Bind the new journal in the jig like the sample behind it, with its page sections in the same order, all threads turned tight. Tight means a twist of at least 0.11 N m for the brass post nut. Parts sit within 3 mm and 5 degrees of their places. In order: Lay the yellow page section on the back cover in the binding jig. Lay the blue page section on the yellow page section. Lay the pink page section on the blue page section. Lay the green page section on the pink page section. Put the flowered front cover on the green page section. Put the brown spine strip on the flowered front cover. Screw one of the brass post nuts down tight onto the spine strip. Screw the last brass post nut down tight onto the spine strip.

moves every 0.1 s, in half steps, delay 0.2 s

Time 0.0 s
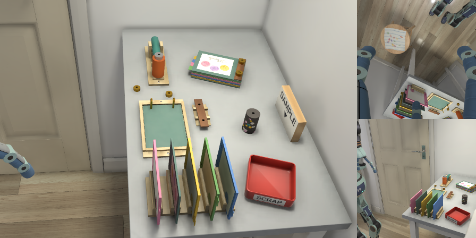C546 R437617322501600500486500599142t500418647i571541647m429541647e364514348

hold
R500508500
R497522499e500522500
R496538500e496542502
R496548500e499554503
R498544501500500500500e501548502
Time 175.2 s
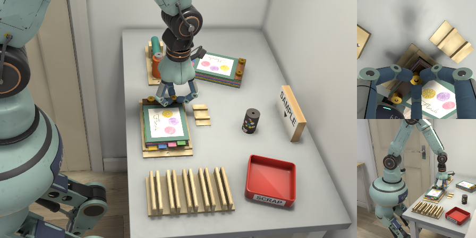C546 R508681443499600500517500401014t500485631i513507632m487507632e464546423

R498500501500608500500
R501500502498602501500
R501498502498564501500
hold
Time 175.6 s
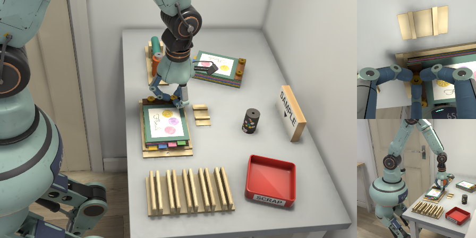C546 R508681443500600500439500421014t500484632i513507632m487507632e464546423

hold
R500500500500500500500
Rt500503499i496497497m504496497
R498498501500498500500t500501500i498499499m501499499
R498498501500486500500t500499500i501501500m499501500
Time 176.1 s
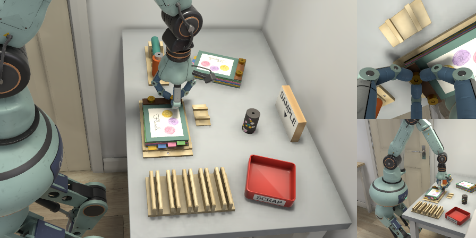C546 R508681444499600500419500441014t500484632i513507632m487507632e464546423

R500498500500448500500t500497500i502502500m497502500
R500496500500412500500t500497500i503502500
R500496500502394499500
R500498500503392501500m498501500
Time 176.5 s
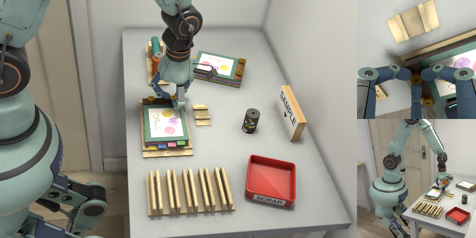C546 R508680444500600500439500421019t500482632i515509632m485508632e464546423

R500500500501390502500
R500502500500390500500t500499500
R500502500502390499500
R499500498503390501500
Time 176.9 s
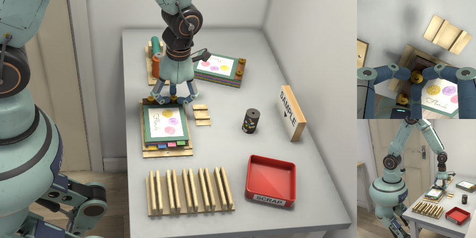C546 R508680444499600500517500401022t500481632i517510633m483509632e463546423

R499500498501388502500
R500500500500392500500
R500500500502390499500
R500500500503390501500
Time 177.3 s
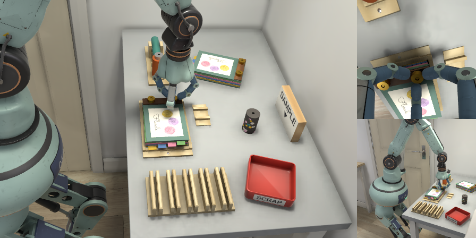C546 R508680443499600500584500446023t500480632i517510633m483510632e464546423

R500500500500392500500
R502500499500390500500
R500500500501390502500
R500500500501390502500
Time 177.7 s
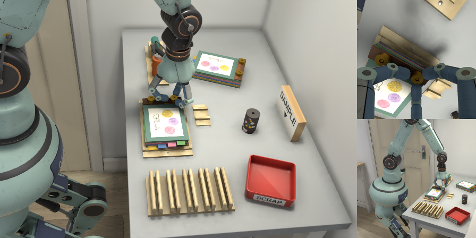C546 R508680443500600500597500526023t500480632i517510633m483510632e463546423

R502500499502392499500
R500500500502388499500
R500500500500390500500
R501500502500390500500
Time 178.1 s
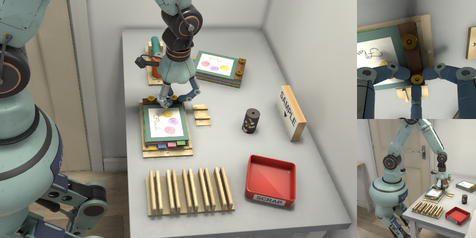C546 R508680443500600500545500589023t500480632i517510633m483510632e464546423

R501500502501390502500
R500500500503390501500
R500500500502390499500
R500500500502390499500
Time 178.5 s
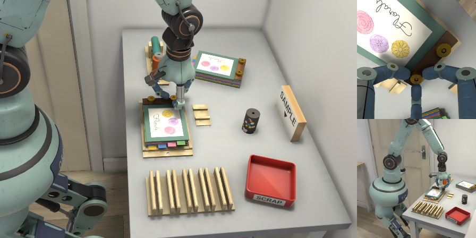C546 R508680444499600500463500593023t500480632i517510633m483510632e464546423

R500500500500390500500
R500502500500392500500
R500502500502392499500
R500502500502396499500
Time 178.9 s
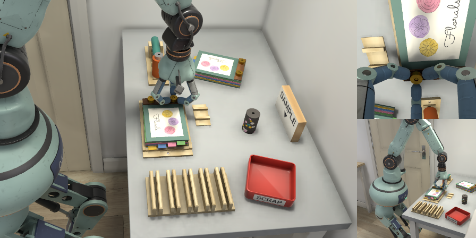C546 R508680444500600500406500535023t500480632i517510633m483510632e464546423

R500500500500434500500
hold
hold
hold
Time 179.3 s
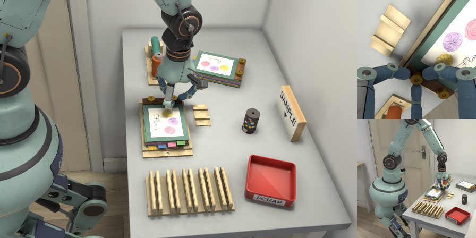C546 R508680444500600500403500476023t500480632i517510633m483510632e464546423

R498500501500504500500t500505500i496498500m504498500
R498500501500508500500
R500500500500512500500t500505500i496498500
R500500500500520500500t500499500i499500500m504498500
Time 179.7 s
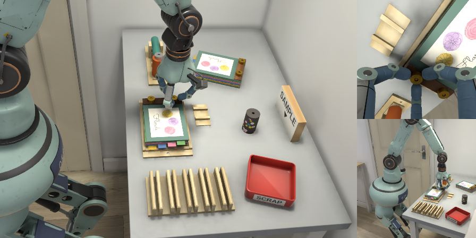C546 R508680444500600500402500478019t500482632i515509633m484509632e464546423

R500500500500552500500t500499500i499499499m500500501
R500500500500588500500t500507495i489494492m509494493
R500500500498604501500t500516489i480489483m518489484
R500500500498608501500t500520485i475486476m524486476
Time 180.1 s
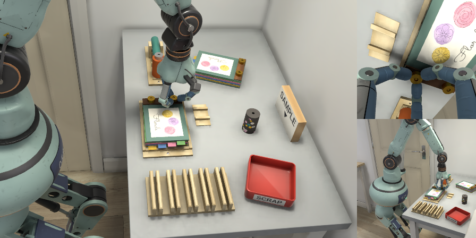C546 R508680444500600500400500509016t500483633i514508633m487508633e464546423

R500500500499606498500m523486477
R500500500499606498500i477486478
R500500500498608501500
R502498499498608501500i479485478m525487477
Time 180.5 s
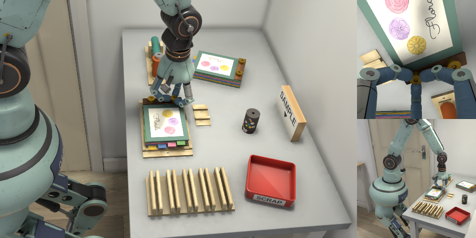C546 R508681444500600500438500578013t500485632i511508631m487506632e464546423

R499500498500608500500
R499500498500606500500
R499500498498608501500
R499500498498610501500
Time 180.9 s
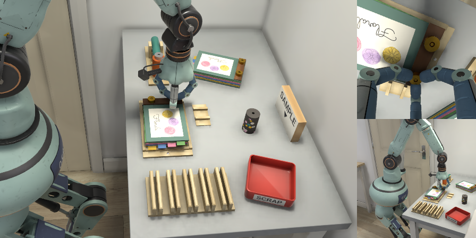C546 R508681444500600500515500599013t500485632i511508632m486506632e464546423

R497500499500608500500
R497500499500608500500
R497500499498608501500i479484478m525487476
R497500499498608501500
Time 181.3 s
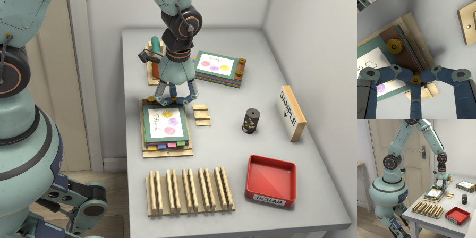C546 R508681443500600500583500556013t500485632i511508632m486507632e464546423

R496500500500606500500
R496500500500608500500
R496500500498606501500
R496500500498600501500
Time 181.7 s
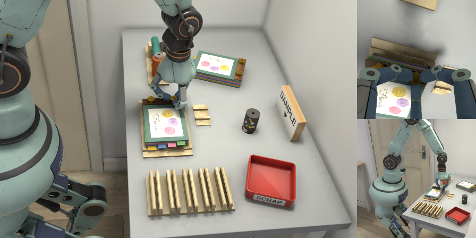C546 R509681443500600500597500477013t500485632i511509632m487507632e464546423

R496500500500564500500i479483478
R496500500500522500500
hold
hold
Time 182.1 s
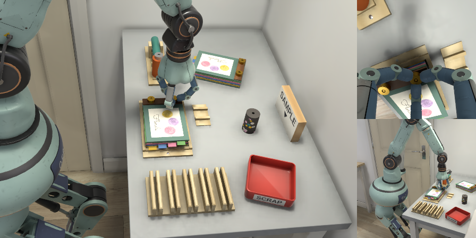C546 R509681443500600500569500428013t500485632i511508632m487507632e464546423

R496498500t500514490i483487485m520490483
R496494500t500505497i494495496m508496495
Rt500499500i501500500m499500500
Rt500497500i502502500m497501500
Rt500495500i504502500m496502500
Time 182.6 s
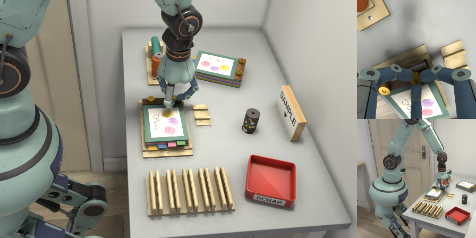C546 R508680443500600500568500427013t500485632i512508632m487507632e464546423

Rt500495500i504502499m496503500
Ri504501499
Rt500499500i503500500
Ri501500500
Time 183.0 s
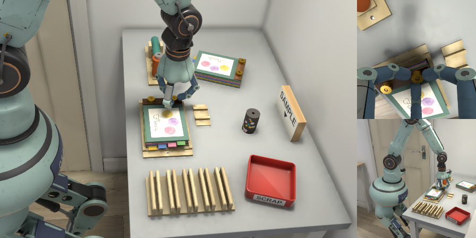C546 R508680443500600500569500427022t500480632i516511632m483509632e463546423

hold
Rt500505500i496498500m504498500
R500504500
R501506502t500504500i496497500m504498500
R501504502t500504500i496497500m504497500
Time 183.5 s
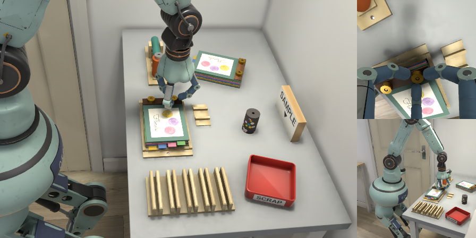C546 R508680443500600500569500427022t500482632i517510632m483510633e463546423

Ri501500500m504497500
Rt500501500m499500500
R500502500500506500500t500506495i490494493m510495493
R500502500500534500500t500513490i480488484m518489484
R500502500500566500500t500514489i480488483m520488482
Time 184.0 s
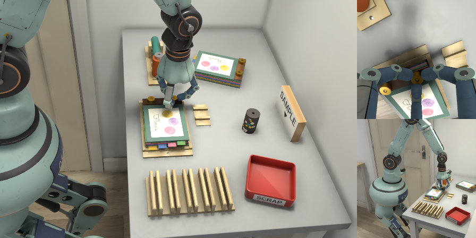C546 R508680444500600500569500427016t500485633i515509632m486508633e464546423

R500500500500580500500t500512491i482491486m517489485
R500500500498578501500t500513490i480490485m518488484
R500500500498548501500i480490484m519488483
R500500500500516500500t500515489i478489483m520487482
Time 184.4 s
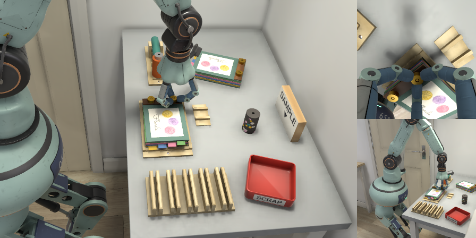C546 R508681444500600500541500409014t500486631i514507631m488508632e464546423

Rt500516488i476488480m522486479
Rt500517486i475487478m523485477
Rt500514490i480490485m518488484
R500496500t500505497i492496496m507495496
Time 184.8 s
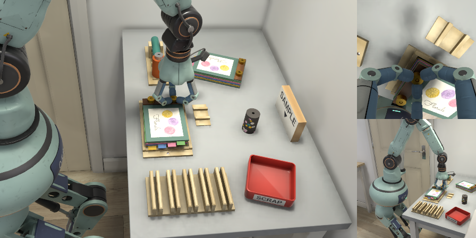C546 R508681444500600500513500401013t500486632i514507631m488508632e464546423

R500494500t500499500i501500500m499500500
Rt500497500i503502500m497502500
Rt500495500i504503500m496502500
hold
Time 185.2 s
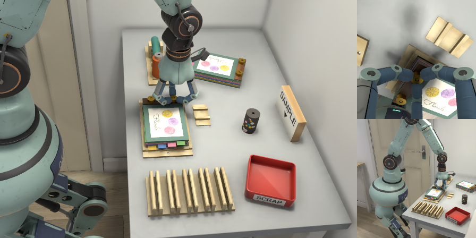C546 R508680444500600500513500401016t500485632i515507632m487509633e464546423

Rt500497500i501501500m498501500
Rt500498500m498501500
hold
Ri500501500
Rm499500500
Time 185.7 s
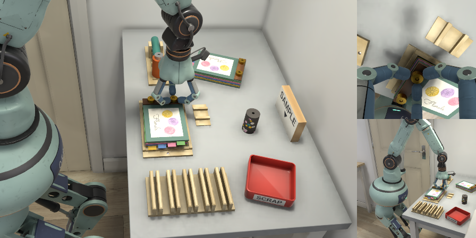C546 R508680444499600500513500401025t500480632i518510632m483511632e464546423

Rt500505500i496498500m504497500
R498502501
R498506501
Rt500503500i500500501m504497500
Rt500503501i501500500m500499500
Rt500499500i499500500
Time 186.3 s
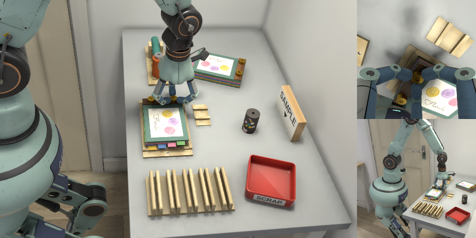C546 R508681444500600500513500401017t500484632i515509632m486508633e464546423

R501502502500506500500t500506496i489494493m510494493
R500502500500534500500t500513490i480489484m520489484
R500500500500566500500t500518486i475486477m525486476
R500500500498580501500
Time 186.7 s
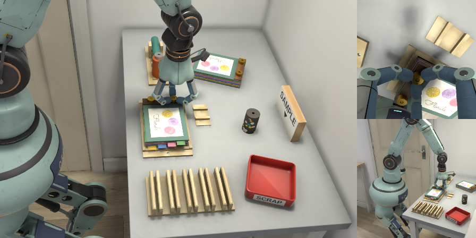C546 R508681444500600500508500400014t500486632i514508632m487507632e464546423

R500500500498576501500m522485477
R500500500500548500500i473491477
R500500500500516500500i472491477
hold
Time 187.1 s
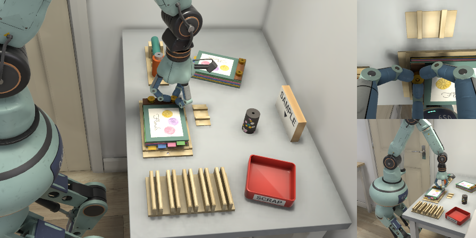C546 R508681444499600500455500411014t500486631i517505631m490509632e464546423

hold
R500496500t500513490i477493484m517487484
R500494500t500505497i491497496m506495496
Rt500499500i501500500m499500500
R500496500t500497500i503502500m497502500
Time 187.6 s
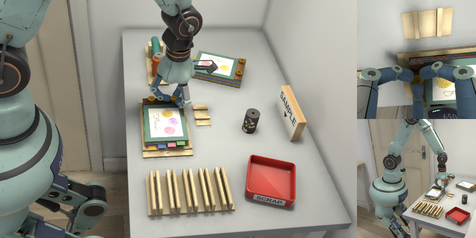C546 R508681444499600500453500412013t500486632i516505631m490509632e464546423

R500492500t500495500i504503500m496502500
R500484500t500488500i508508500m488505500
R497468499i505506500m490504500
R492450498t500494500i502505500m493502500
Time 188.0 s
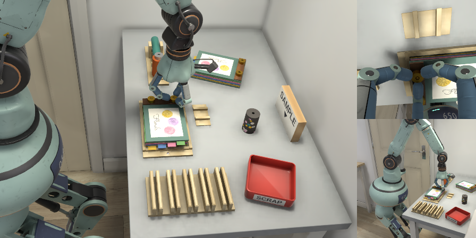C546 R508679444499600500452500412019t500483632i519506632m487511632e463546423

R480436493
R466428487t500500501
R457428484
R458434486
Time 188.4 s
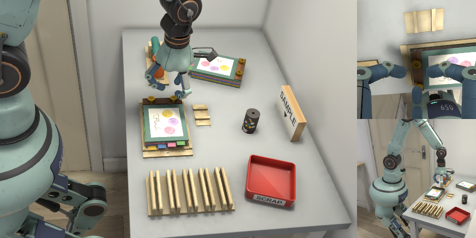C546 R507671443500600500452500412037t500473632i523512632m478514632e455541419

R469450489
R480470493
R491488496
R497496499
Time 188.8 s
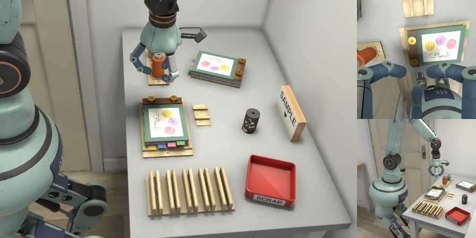C546 R497655440500600500452500412037t500473633i523513632m478514632e439535412

hold
hold
hold
hold
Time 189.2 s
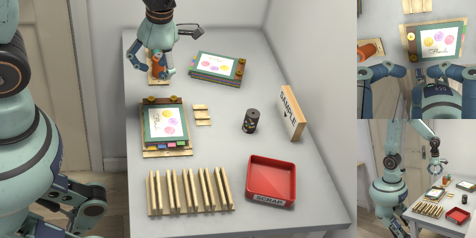C546 R496653440499600500452500412037t500473633i523513632m478514632e437534411

hold
hold
hold
hold
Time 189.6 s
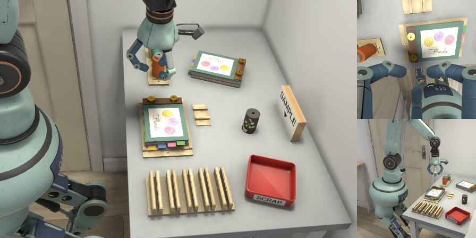C546 R496653440499600500452500412037t500473633i523513632m478514632e437534411

hold
hold
hold
hold
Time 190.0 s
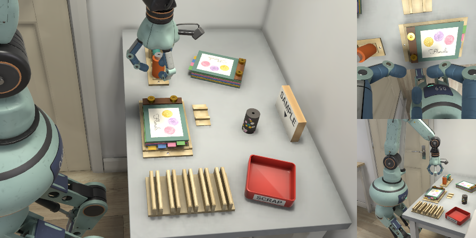C546 R496653440499600500452500412037t500473633i523513632m478514632e437534412

done
